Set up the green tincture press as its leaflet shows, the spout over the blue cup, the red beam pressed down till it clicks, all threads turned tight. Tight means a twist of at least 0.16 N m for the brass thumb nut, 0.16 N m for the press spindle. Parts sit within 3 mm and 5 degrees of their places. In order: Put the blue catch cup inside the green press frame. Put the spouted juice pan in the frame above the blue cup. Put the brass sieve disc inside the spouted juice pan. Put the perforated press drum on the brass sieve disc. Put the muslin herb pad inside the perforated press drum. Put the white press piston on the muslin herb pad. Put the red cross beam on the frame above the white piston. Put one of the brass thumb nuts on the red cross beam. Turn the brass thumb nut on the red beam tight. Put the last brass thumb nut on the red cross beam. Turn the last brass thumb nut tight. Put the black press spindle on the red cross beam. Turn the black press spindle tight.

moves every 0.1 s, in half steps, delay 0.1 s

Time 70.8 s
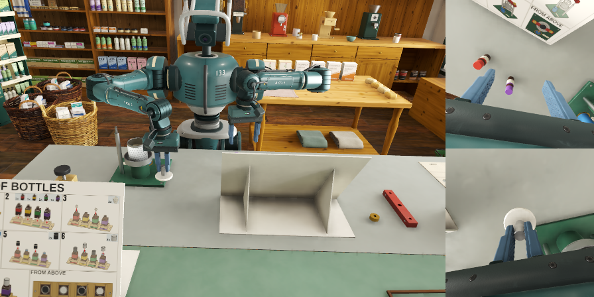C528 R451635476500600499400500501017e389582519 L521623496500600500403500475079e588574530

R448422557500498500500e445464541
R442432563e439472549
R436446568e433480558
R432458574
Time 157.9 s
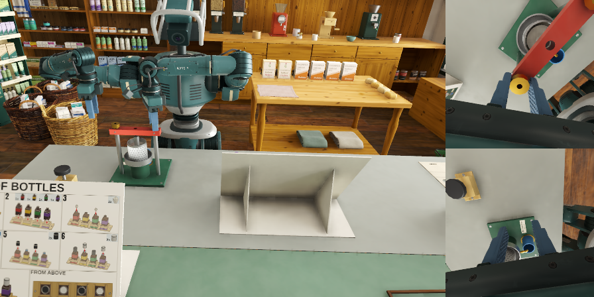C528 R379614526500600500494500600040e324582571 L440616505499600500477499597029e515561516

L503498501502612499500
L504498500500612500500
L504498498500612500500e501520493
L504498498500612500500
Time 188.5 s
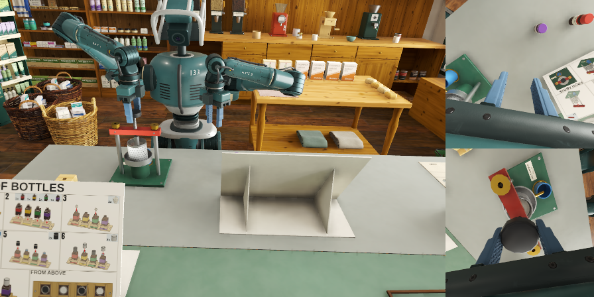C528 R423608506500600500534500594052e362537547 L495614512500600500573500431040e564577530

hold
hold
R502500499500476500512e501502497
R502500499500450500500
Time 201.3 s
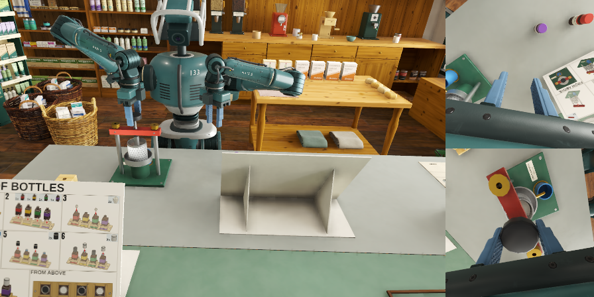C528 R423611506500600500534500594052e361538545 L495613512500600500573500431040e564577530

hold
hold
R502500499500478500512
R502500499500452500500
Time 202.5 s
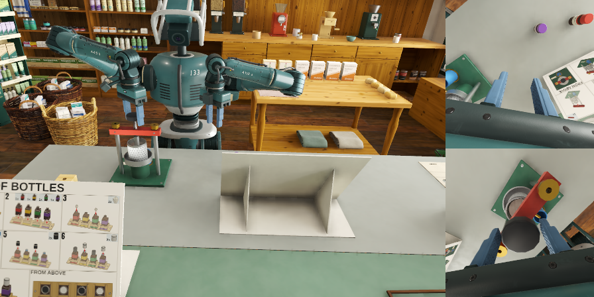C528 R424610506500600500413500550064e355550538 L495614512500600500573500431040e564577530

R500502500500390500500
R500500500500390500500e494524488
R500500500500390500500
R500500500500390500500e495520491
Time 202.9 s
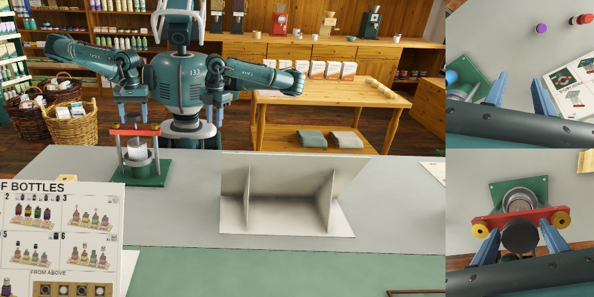C528 R423610506500600500404500471064e354555535 L495614512500600501573500431040e564577530

R500500500500390500500
R500500500500390500500
R500500500500390500500e496520488
R499500498500390500500
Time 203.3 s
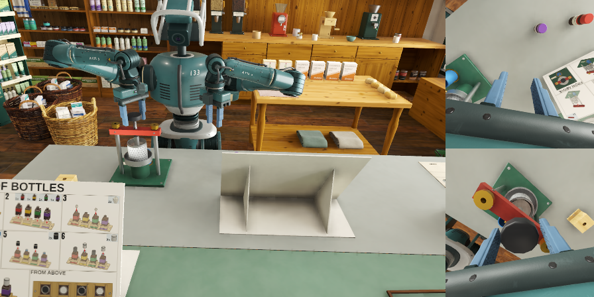C528 R423611506500600500456500410064e353560532 L495614512500600500573500431040e564577530

R500500500500390500500
R500502500500392500500e498518492
R500500500499390498500
R500500500500390500500
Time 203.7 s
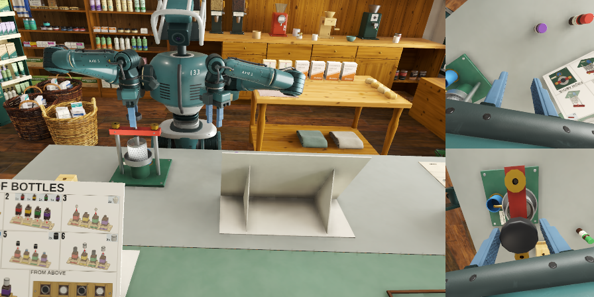C528 R423611506500600500535500406064e352565530 L495614512500600501573500431040e564577530

R500500500500390500500e500518491
R500500500500390500500
R500500500500390500500
R500502500500390500500e501516493
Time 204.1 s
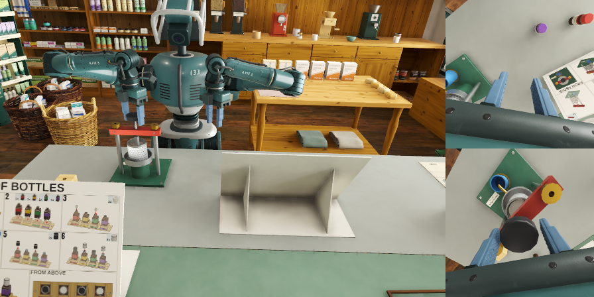C528 R423610506500600500592500461064e353569528 L495614512500600500573500431040e564577530

R500500500499390498500
R500500500499402498460
R500500500500458500460
R500500500500522500460e502488504
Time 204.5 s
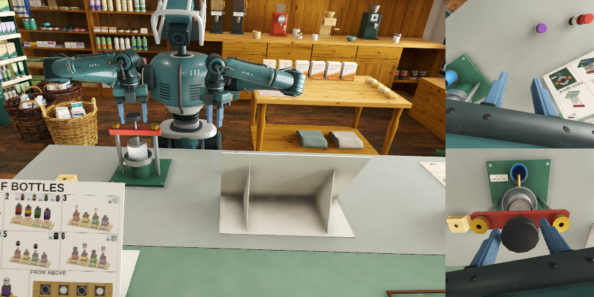C528 R423611506501600500595499532058e353572527 L495614512500600500573500431040e564577530

R500500500500570500460
R500500500500596500490
R500500500501606502490
R500500500500608500490e500480509
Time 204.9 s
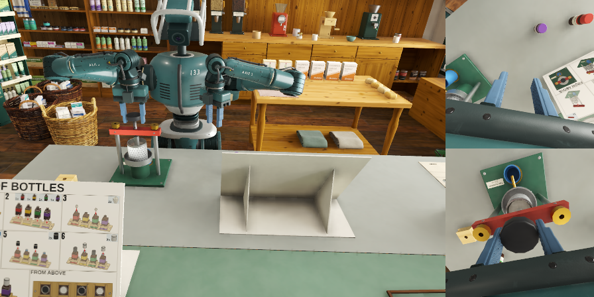C528 R423611506500600500598500479052e352569528 L495614512500600500573500431040e564577530

R500500500500610500500
R500500500501608502500
R500500500501608502500e502480508
R502500499500608500500
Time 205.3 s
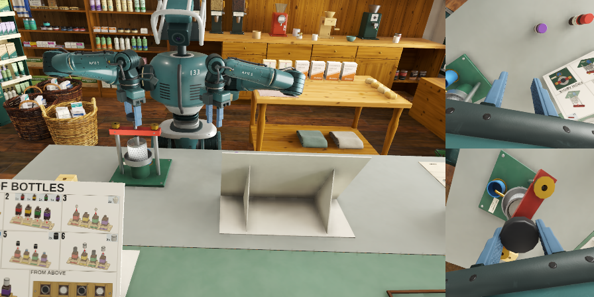C528 R423611506500600500553500415052e352565530 L495614512500600501573500431040e564577530

R502500499500608500500e503476510
R502500499500608500500
R502500499502608499500e505478509
R502500499502608499500
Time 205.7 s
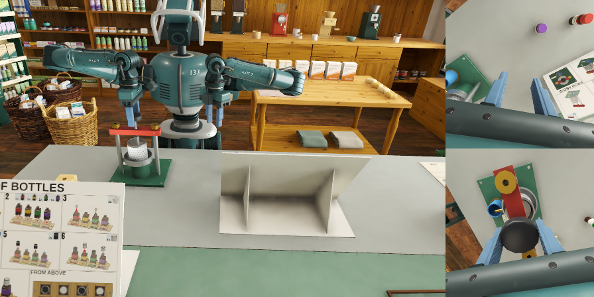C528 R423611506500600500476500403052e352560533 L495613512500600500573500431040e564577530

R502500499502608499500e505478511
R501500497502608499500
R501500497502608499500
R501500497502608499500e505476511
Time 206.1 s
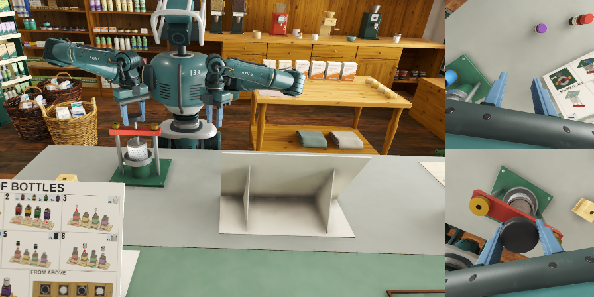C528 R423611506500600500414500449052e353556535 L495614512500600500573500431040e564577530

R501500497502608499500
R501500497500610500500
R501500497499610498500e507476514
R501500497499608498500
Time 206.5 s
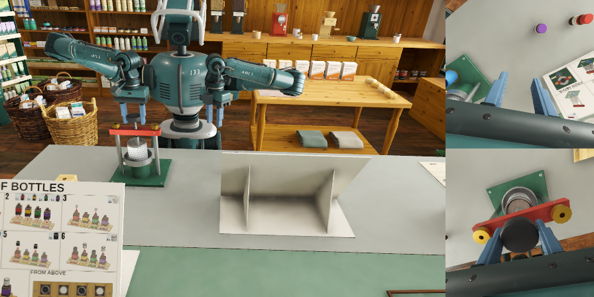C528 R423612506500600500404500527052e355551537 L495614512500600500573500431040e564577530

R501500497500608500500e511472517
R501500497500608500500
R501500497500608500500
R501500497500600500500e513472516
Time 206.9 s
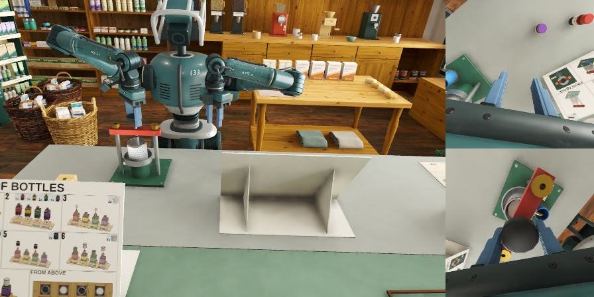C528 R423612506500600500452500588052e357546540 L495614512500600500573500431040e564577530

R499500498500564500500
R499500498500526500500
hold
hold
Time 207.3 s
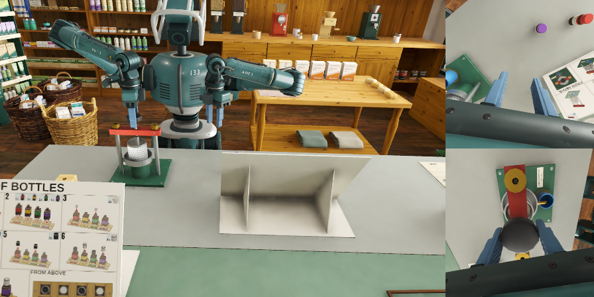C528 R423612506500600500486500599052e358543542 L495614512500600500573500431040e564577530

R502500499500506500512
hold
hold
R500498500
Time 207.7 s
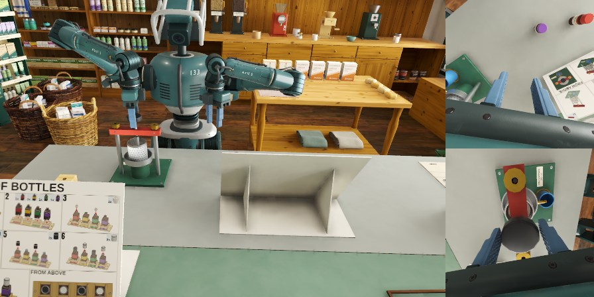C528 R424612506500600500488500599064e358543542 L495614512500600501573500431040e564577530

hold
hold
hold
R500488500
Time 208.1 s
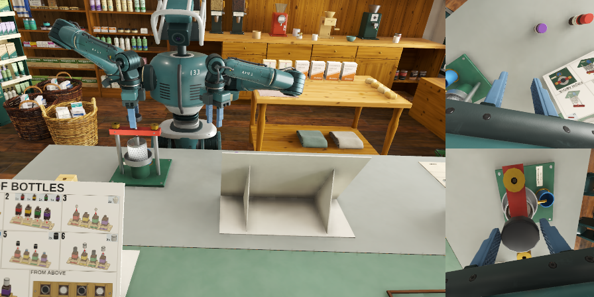C528 R424612506500600500489500599064e359543542 L495614512500600500573500431040e564577530

R498472501
R499454503
R500444509
R499446534
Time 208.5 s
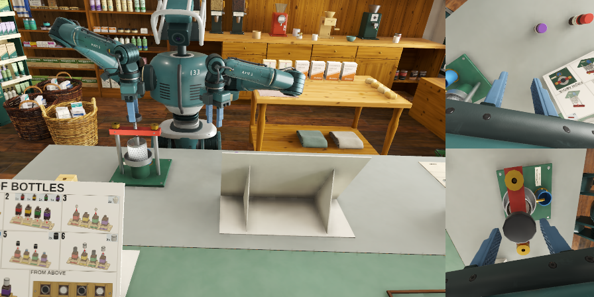C528 R423603507500600500489500599064e358541544 L495614512500600500573500431040e564577530

R498458559e487480540
R499470579
R499478583500500500500
R499486565
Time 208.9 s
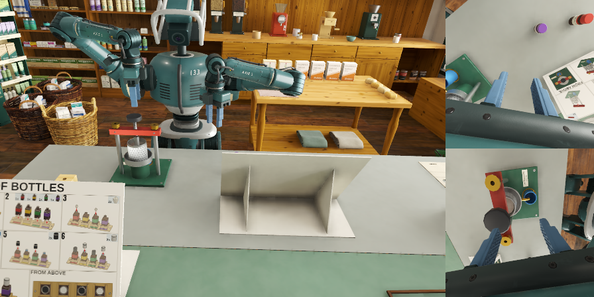C528 R423595522500600500489500599064e354538553 L495614512500600501573500431040e564577530

R500494540
R501498520
hold
hold
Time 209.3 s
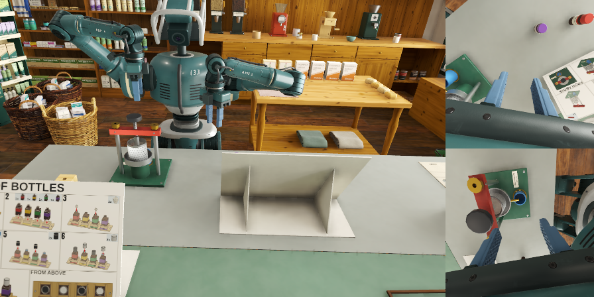C528 R423594527500600500489500599064e353537556 L495614512500600501573500431040e564577530

hold
hold
hold
hold
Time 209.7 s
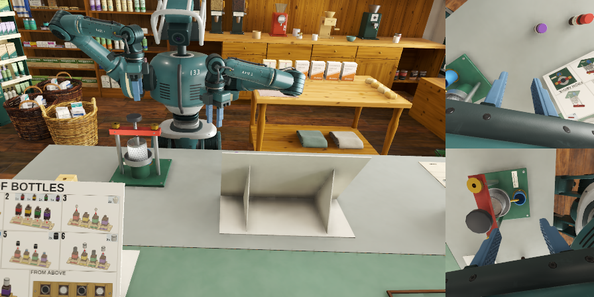C528 R423594527500600500489500599064e353537556 L495614512500600500573500431040e564577530

hold
hold
hold
